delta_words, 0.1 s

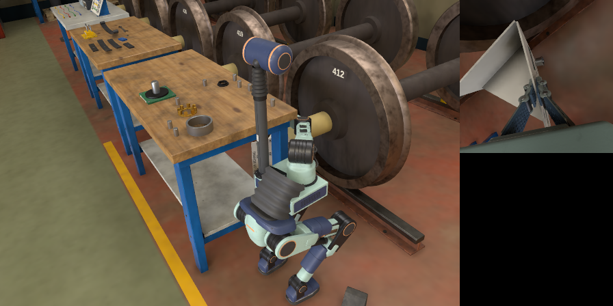R 197 1330 2132, 25 93 27, 20 23 -95, 2. Base. Camera 1730, -5 55 84, 100 9 0

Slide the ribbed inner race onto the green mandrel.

R up 3 near 4 tipnear 1 close 2 B500500500
